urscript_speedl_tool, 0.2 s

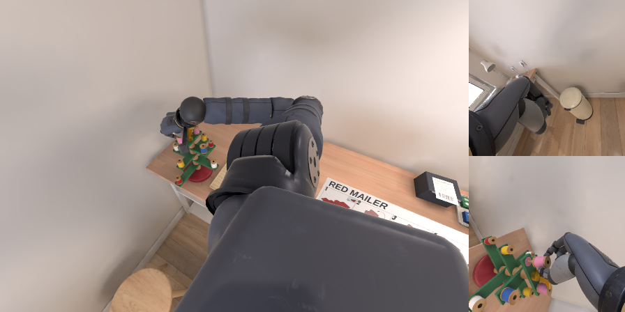R -206 493 477, 5 90 43, -99 0 11, 11, tips 16 29 124, 16 64 125, 6 45 62, -10 43 56, -22 42 51. L -405 667 -369, -25 97 -4, 96 26 10, 0, tips 21 -44 80, 18 -48 125, 6 -43 74, -10 -40 66, -22 -39 60. Base. Head -71 52. Camera 785, 0 79 61, 100 0 0

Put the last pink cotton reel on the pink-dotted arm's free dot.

speedl(in_tool([0.007, 0.002, 0.025, 0.00, 0.00, 0.00]), a=5) # right
rq_move(255) # right
set_thumb([0.000, 0.000, 0.000]) # right
set_index([0.000, 0.000, 0.000]) # right
set_middle([0.000, 0.000, 0.000]) # right
set_ring([0.000, 0.000, 0.000]) # right
set_little([0.000, 0.000, 0.000]) # right
speedl(in_tool([0.000, 0.000, 0.000, 0.00, 0.00, 0.00]), a=5) # left
rq_move(255) # left
set_thumb([0.000, 0.000, 0.000]) # left
set_index([0.000, 0.000, 0.000]) # left
set_middle([0.000, 0.000, 0.000]) # left
set_ring([0.000, 0.000, 0.000]) # left
set_little([0.000, 0.000, 0.000]) # left
set_base([0.000, 0.000, 0.00])
set_head([0.00, 0.00])
